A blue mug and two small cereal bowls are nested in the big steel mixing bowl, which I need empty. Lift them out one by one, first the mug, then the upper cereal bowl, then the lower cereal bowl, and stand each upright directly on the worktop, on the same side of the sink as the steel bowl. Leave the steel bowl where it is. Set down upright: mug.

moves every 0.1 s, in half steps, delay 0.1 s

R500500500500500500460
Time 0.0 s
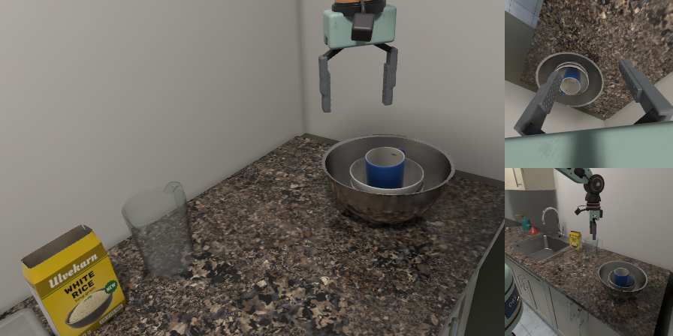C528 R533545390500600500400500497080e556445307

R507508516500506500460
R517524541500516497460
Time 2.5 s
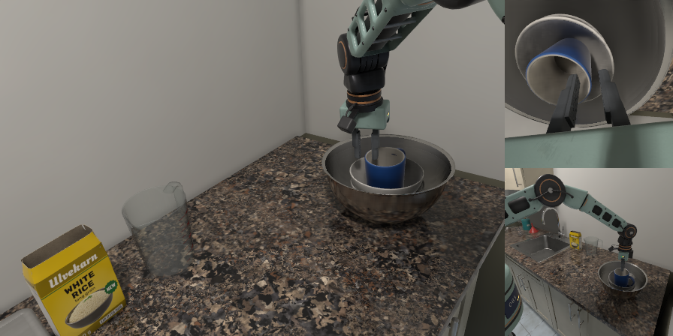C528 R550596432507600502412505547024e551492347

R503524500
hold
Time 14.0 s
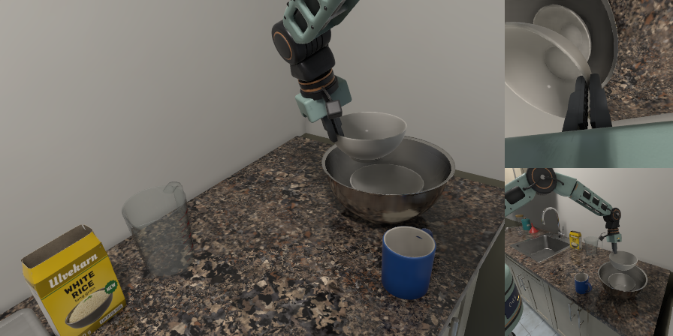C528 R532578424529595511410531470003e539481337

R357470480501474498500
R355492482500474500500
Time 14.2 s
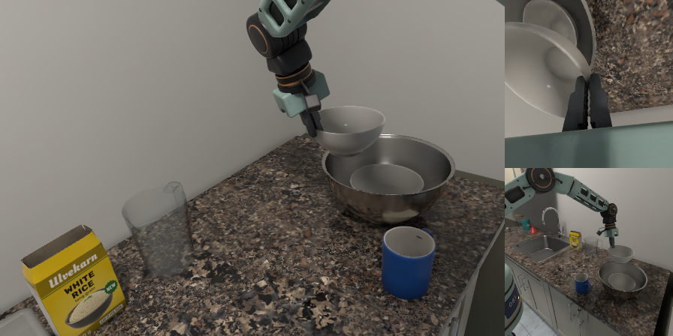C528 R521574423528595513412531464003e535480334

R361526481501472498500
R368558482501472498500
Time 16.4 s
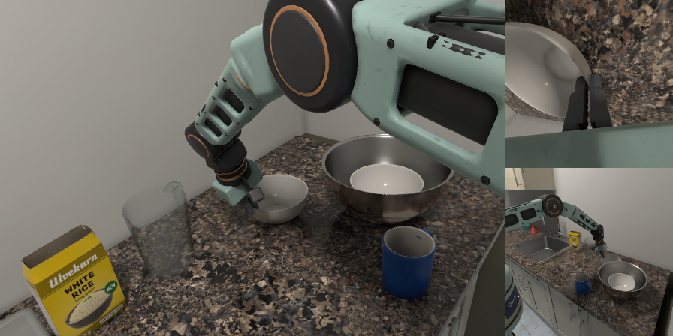C528 R488613419521595522429531437007e517508337

hold
hold
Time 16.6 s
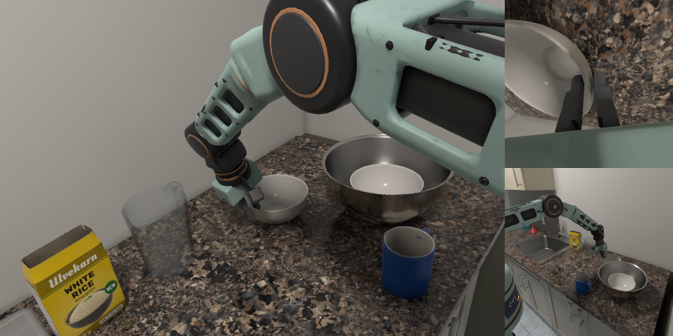C528 R488614420521595522429531437013e517508337

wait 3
R503498497
hold
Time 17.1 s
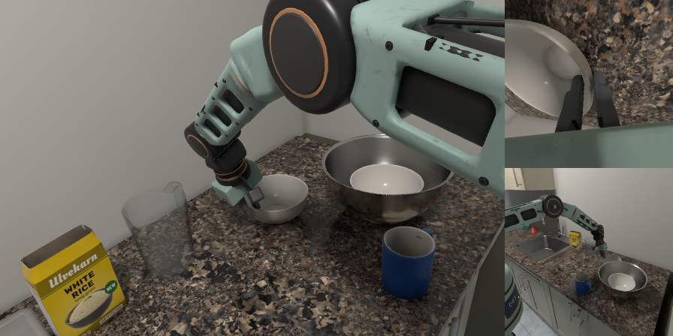C528 R488613420521595522429531437013e517508337

R503498497
hold
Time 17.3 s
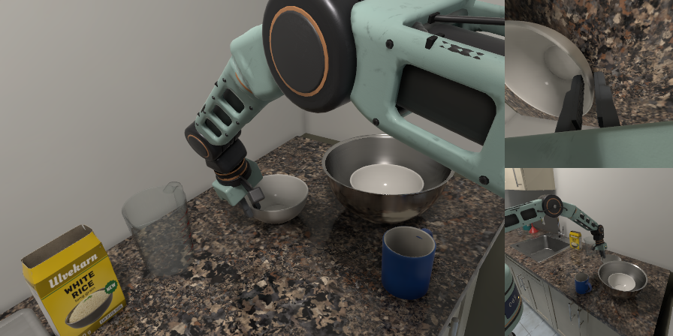C528 R488613420521595522429531437013e517508337

R501500498
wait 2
R498466490499500502500
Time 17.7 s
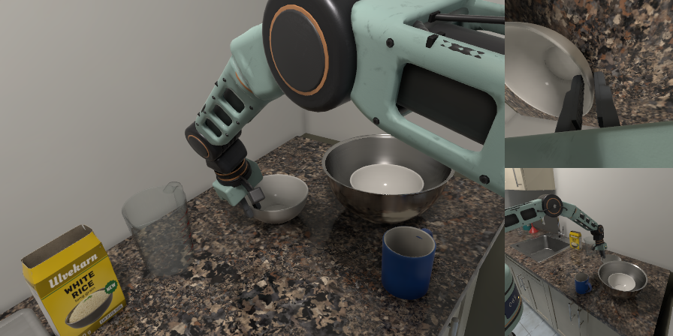C528 R488613419521595522429531437013e517507337

R500436484
R528412482495500506500
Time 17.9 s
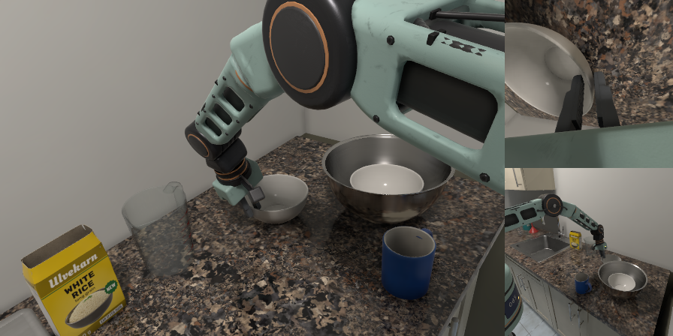C528 R488610419521595522429530437013e518504336

R564408484491500508512
R600418491488500511500
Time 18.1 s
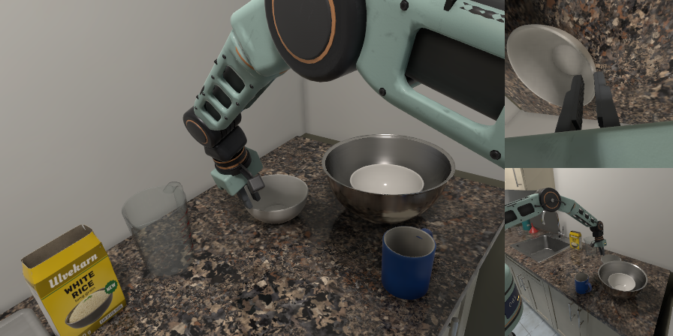C528 R490605417520596521428529437013e519501335

R620428492487500512500
R629438494487500512500
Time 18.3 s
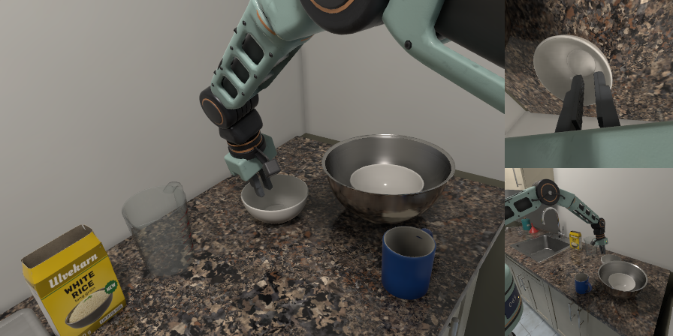C528 R498599417517597518428525436014e524492335

R633446495487500512500
R636452495487500512500
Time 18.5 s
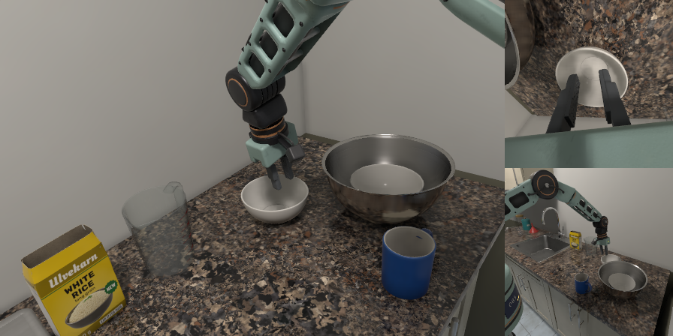C528 R507594416514598515427520435025e532485336

R637458496487500512500
R639466498487500512500
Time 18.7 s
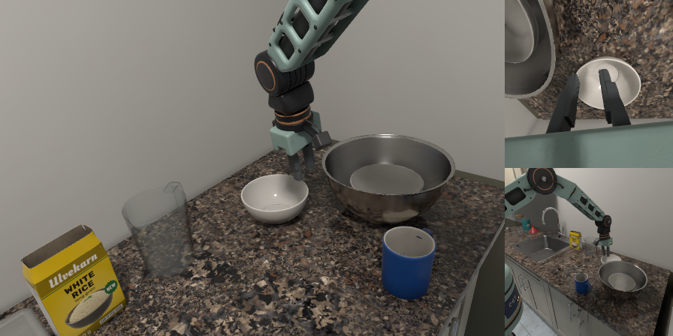C528 R518590416510599511426515434025e540480337

R638474499487500512500
R625494499487500512500
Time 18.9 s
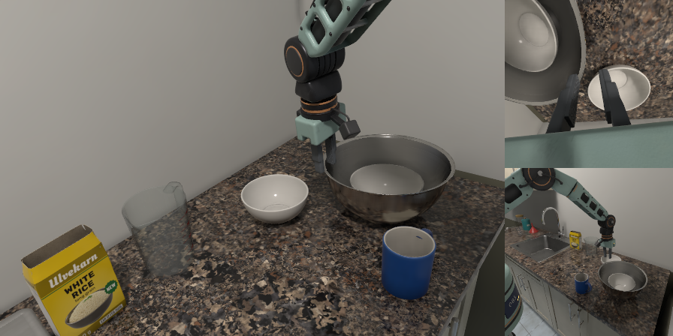C528 R528588416507599508426511434025e549476337

R603510499488500511500
R568514497491500508500
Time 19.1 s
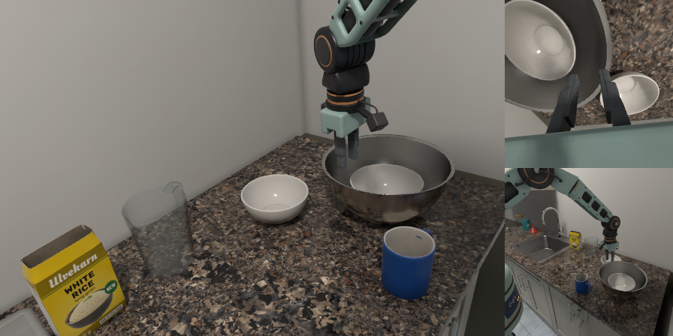C528 R538587416504600505426506434025e557474338

R538510498
hold
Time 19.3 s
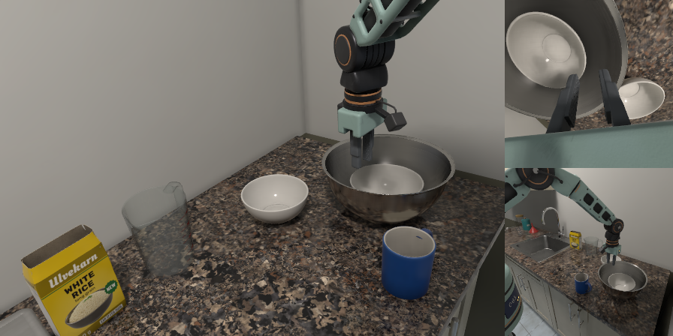C528 R544589416501600502425502433025e563475340

hold
hold
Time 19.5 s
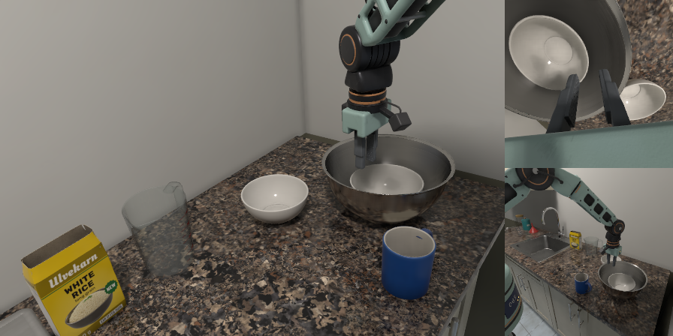C528 R545589416501600502426502433025e563475340

hold
hold
hold
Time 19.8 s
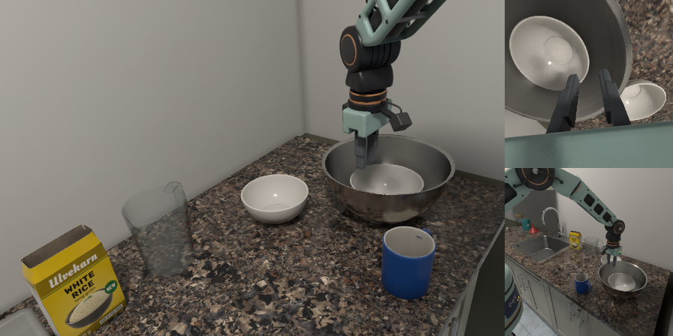C528 R545589416501600502425502433025e564475340

R499500502
hold
hold
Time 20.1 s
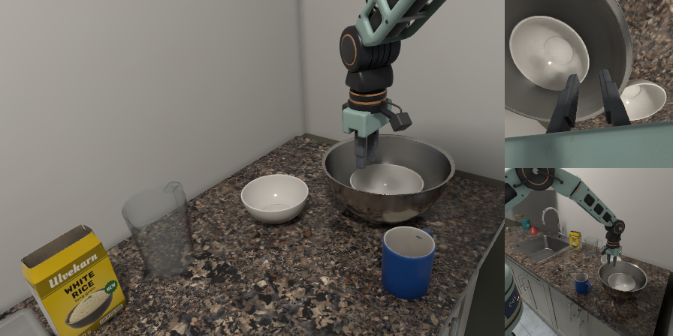C528 R545589416501600502425502433025e564475340

hold
hold
R501530498501500498500
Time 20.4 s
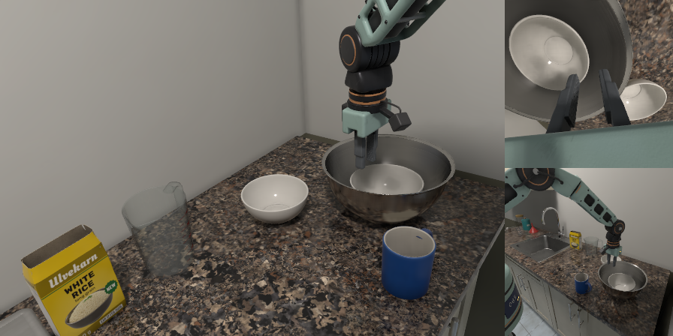C528 R545589416501600502425502433025e564475340

R503562500503500497500
R504598501
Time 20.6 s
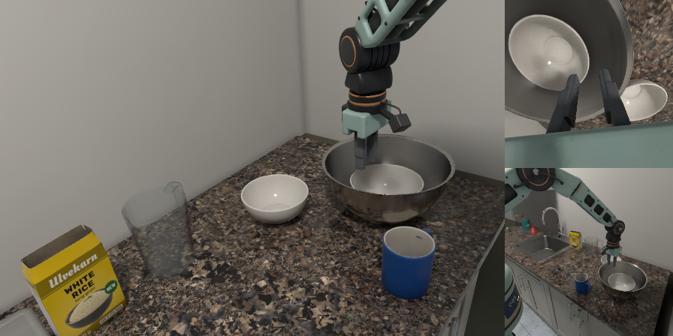C528 R545591416502600502425502433025e563475340

R506614502504500495500
R504608501
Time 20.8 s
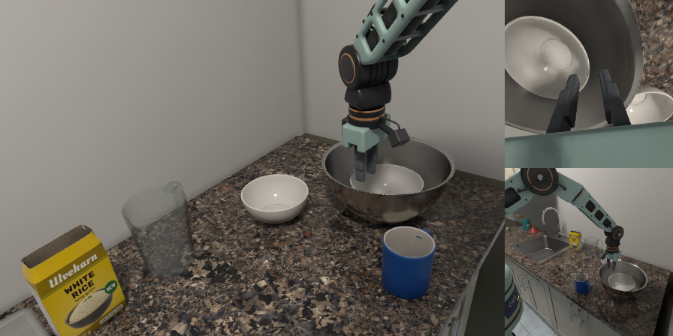C528 R545598416503600502425503433025e563479342

R503588500
R502556501
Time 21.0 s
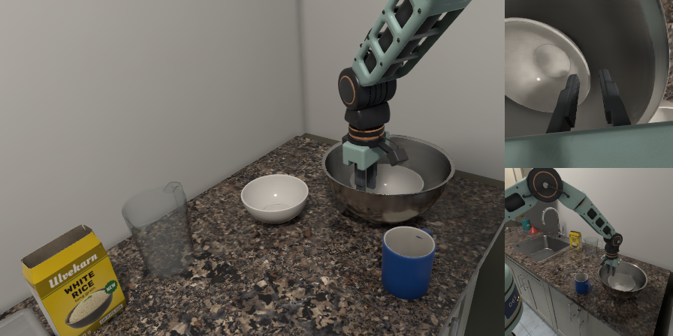C528 R545607417504600503426505433025e561484345

R503530500
hold
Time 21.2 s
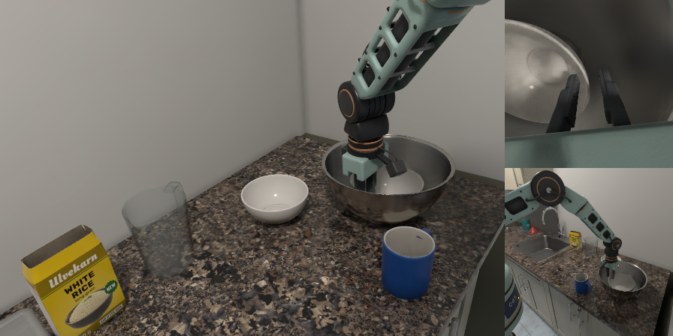C528 R546612417504600503426505433025e561487346

R500502500500500500475
R500500500
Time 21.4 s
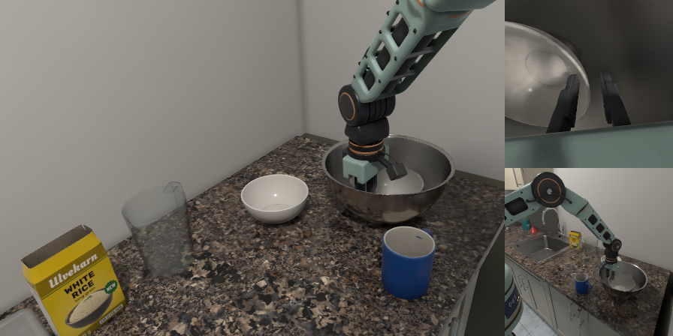C528 R546613417504600504426505433025e561488347

hold
hold
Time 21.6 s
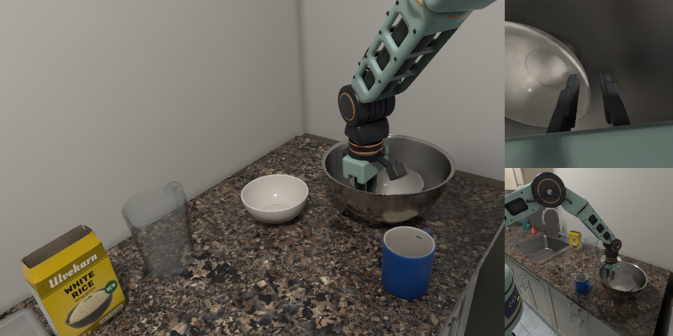C528 R546613417504600503426505433019e560488347

hold
hold
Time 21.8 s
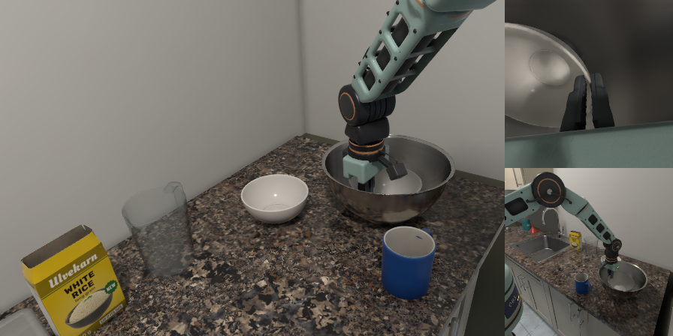C528 R546612417504600504425506434006e560488347

hold
hold
